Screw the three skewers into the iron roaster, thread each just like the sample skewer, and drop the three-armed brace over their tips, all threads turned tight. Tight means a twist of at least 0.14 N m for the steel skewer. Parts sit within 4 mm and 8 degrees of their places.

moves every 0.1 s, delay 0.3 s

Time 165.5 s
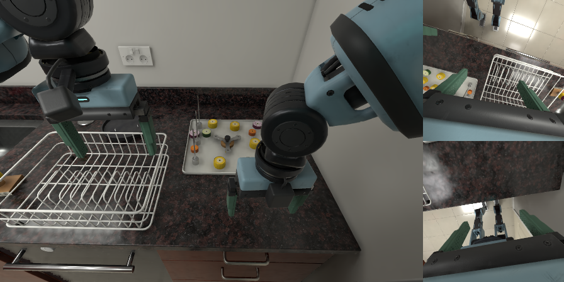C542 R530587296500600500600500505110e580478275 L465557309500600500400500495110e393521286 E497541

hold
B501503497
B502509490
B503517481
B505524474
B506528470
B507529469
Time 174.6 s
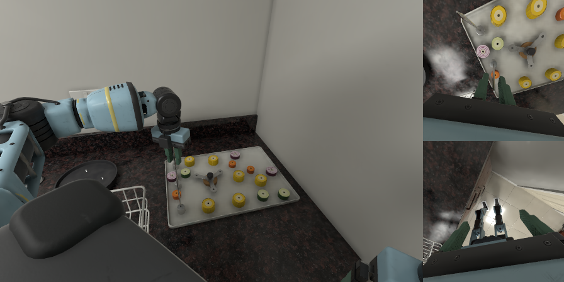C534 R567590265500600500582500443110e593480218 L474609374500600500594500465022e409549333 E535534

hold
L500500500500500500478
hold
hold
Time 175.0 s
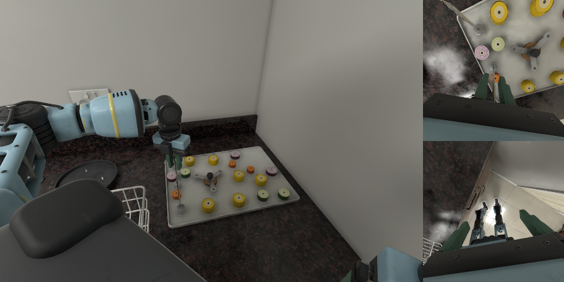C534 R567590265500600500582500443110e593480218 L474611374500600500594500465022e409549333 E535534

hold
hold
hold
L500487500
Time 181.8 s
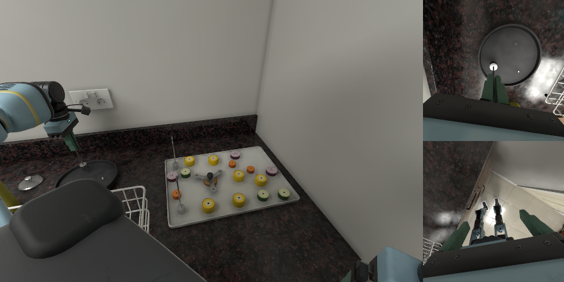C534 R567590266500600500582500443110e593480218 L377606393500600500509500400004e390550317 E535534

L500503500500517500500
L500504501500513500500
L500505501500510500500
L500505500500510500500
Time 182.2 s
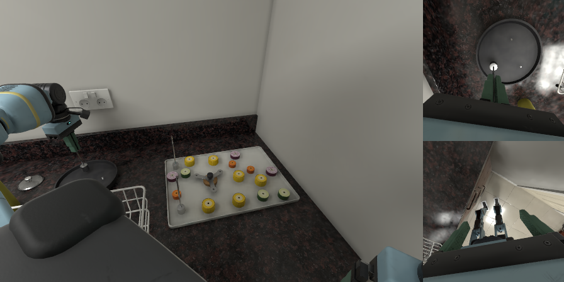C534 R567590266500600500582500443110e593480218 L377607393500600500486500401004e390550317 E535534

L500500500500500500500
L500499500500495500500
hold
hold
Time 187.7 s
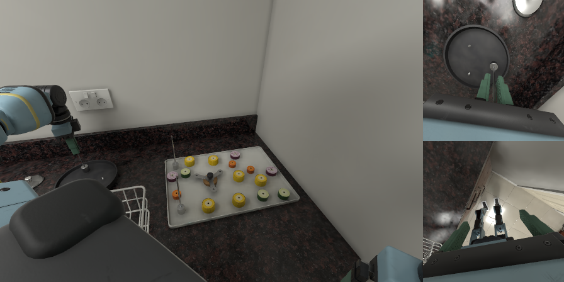C534 R567590266500600500582500443110e593480218 L377609393500600500426500567015e390550317 E535534

L500500500500443500500
L500500500500443499500
L500500500500443499500
L500500500500442500500
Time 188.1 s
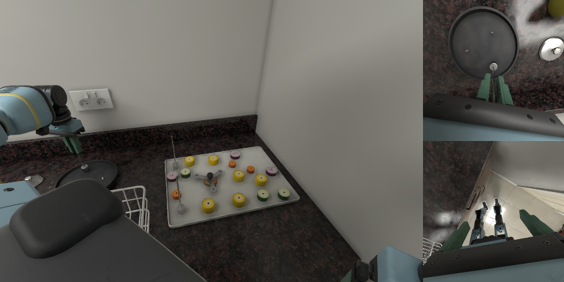C534 R567590266500600500582500443110e593480218 L377609393500600500400500498015e389550317 E535534

L500500500500442500500
L500500501500443499500
L500500501500443499500
L500500500499443500500
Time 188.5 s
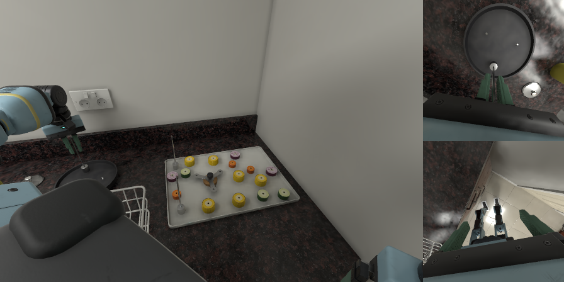C534 R567590266500600500582500443110e593480218 L377609393500600500446500416015e389550316 E535534

L499500500499443500500
L500500500500443500500
L500500500500442500500
L500500501500442500500
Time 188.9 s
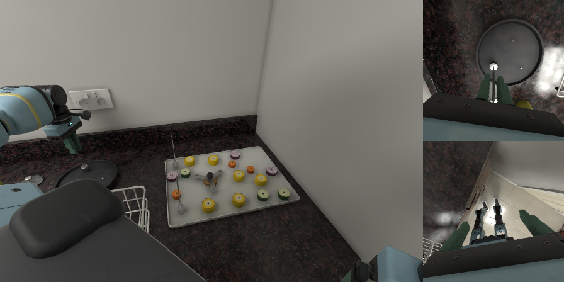C534 R567590266500600500582500443110e593480218 L377609393500600500528500404015e390551317 E535534

L500500501500443500500
L500500500500449500500
L500500500500469500500
hold
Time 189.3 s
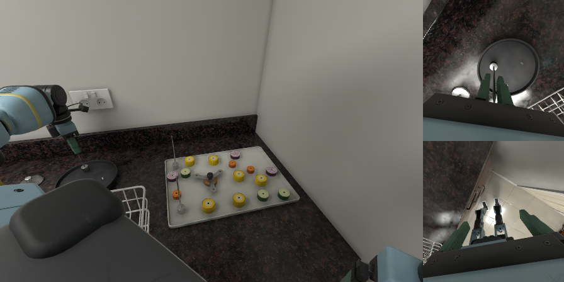C534 R567590266500600500582500443110e593480218 L377609393500600500591500459015e390551317 E535534

hold
hold
hold
hold
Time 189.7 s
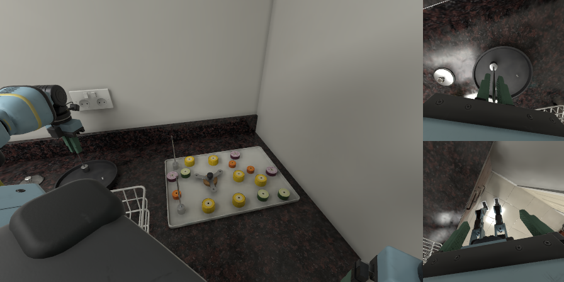C534 R567590266500600500582500443110e593480218 L377609393500600500597500476015e390551317 E535534

hold
L501501500
hold
L500500500
hold
L500500500500500500485
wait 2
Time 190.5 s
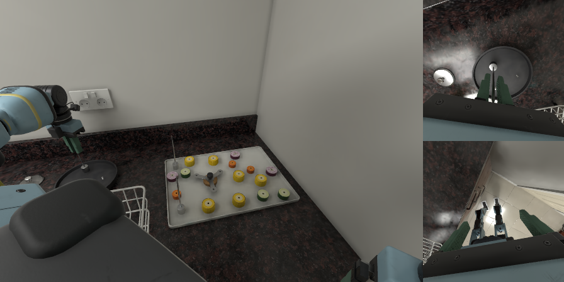C534 R567590266500600500582500443110e593480218 L377609393500600500597500476015e390551317 E535534

L500500500
L500500500500505500500
L500500500500526500500
L500500500500547500500
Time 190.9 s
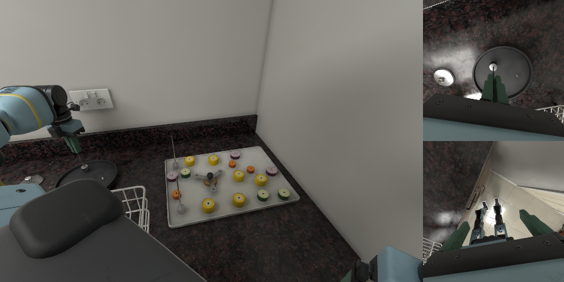C534 R567590266500600500582500443110e593480218 L377609393500600500597500475004e390551317 E535534

L500500500500555500500
L500500500500557500500
L499500500501557500500
L499500500501558500500
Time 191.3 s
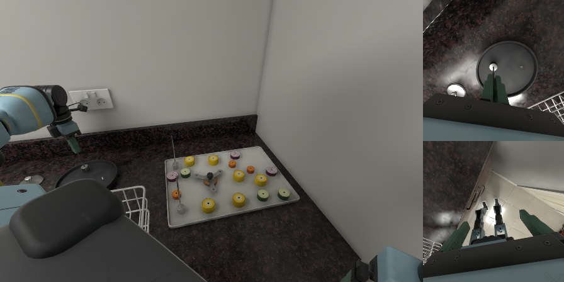C534 R567590266500600500582500443110e593480218 L377609393500600500567500426004e390551317 E535534

L499500501500558500500
L499500501501557500500
L499500501501557500500
L499500502501557500500
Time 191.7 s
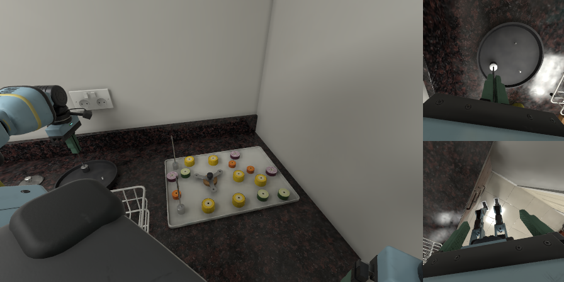C534 R567590266500600500582500443110e593480218 L377609393500600500476500403004e390551317 E535534

L499500502501557500500
L499500502501558500500
L500500502501558500500
L500500502501557500500
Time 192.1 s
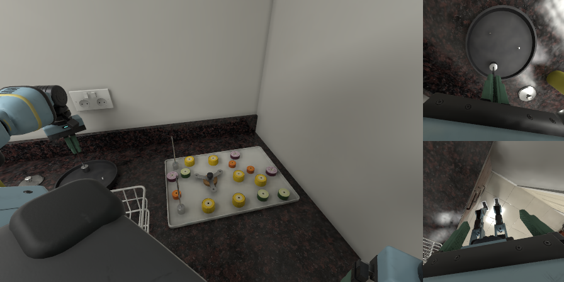C534 R567590266500600500582500443110e593480218 L377609393500600499411500455004e390551317 E535534

L500500502501557500500
L500500502501557500500
L500500502501558500500
L501500502501558500500
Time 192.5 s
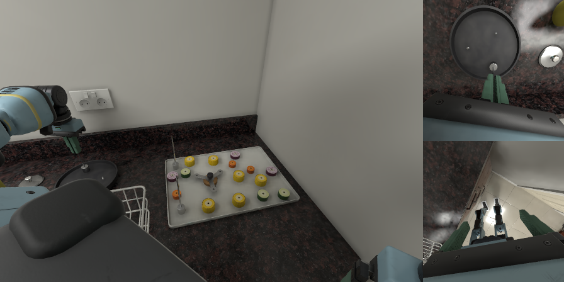C534 R567590266500600500582500443110e593480218 L377609393500600499404500529004e390551317 E535534

L501500502501557499500
L501500502501557499500
L501500502501558500500
L501500502501558500500
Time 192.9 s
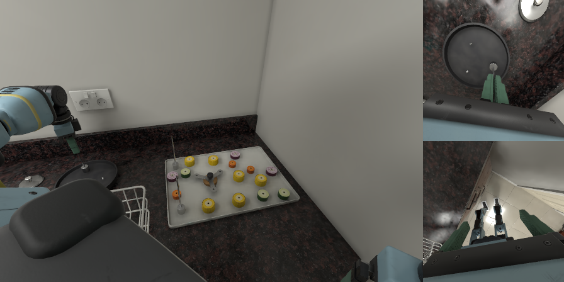C534 R567590266500600500582500443110e593480218 L377609393500600499460500592004e390551317 E535534

L501500501501558500500
L501500501501557500500
L501500501500557500500
L501500501500552500500
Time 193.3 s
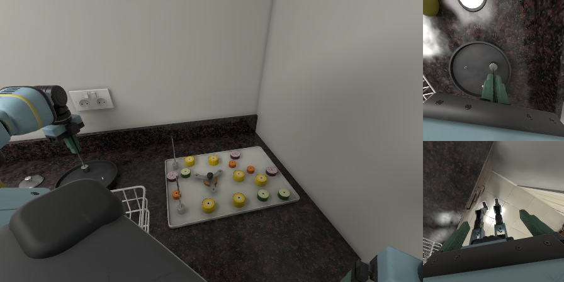C534 R567590266500600500582500443110e593480218 L377609393500600500545500589004e390551317 E535534

L501500500501531500500
L501500500500510500500
hold
hold
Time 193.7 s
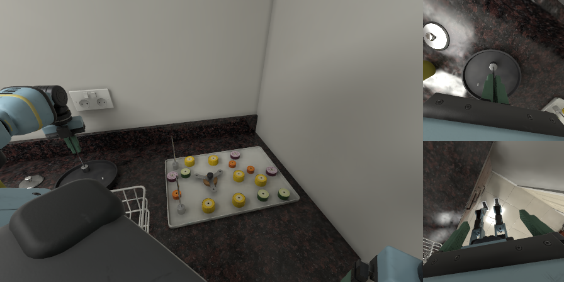C534 R567590266500600500582500443110e593480218 L377609393500600500592500539004e390551317 E535534

L501500500500500499511
hold
L500500500
hold
L500500500500494500500
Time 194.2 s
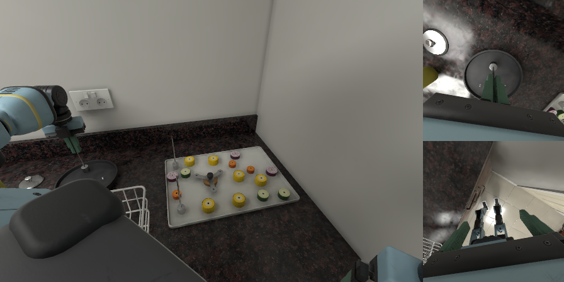C534 R567590266500600500582500443110e593480218 L377609393500600500592500538015e390551317 E535534

L500500500500473500500
L500500500500453500500
L500500500500444500500
L500500500500443500500
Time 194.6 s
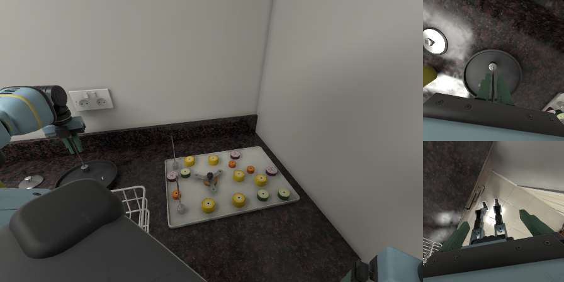C534 R567590266500600500582500443110e593480218 L377609393501600500584500554015e390551317 E535534

L499499500500443500500
L499499500500443500500
L500500500499443499500
L500500500499442499500
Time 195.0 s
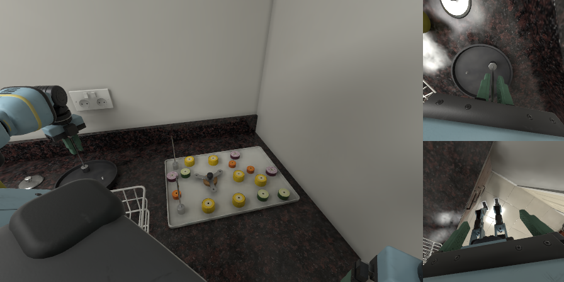C534 R567590266500600500582500443110e593480218 L377609393500600500515500599015e390551317 E535534

L500500500500442500500
L500500499500443500500
L500500499500443500500
L500500500500443499500
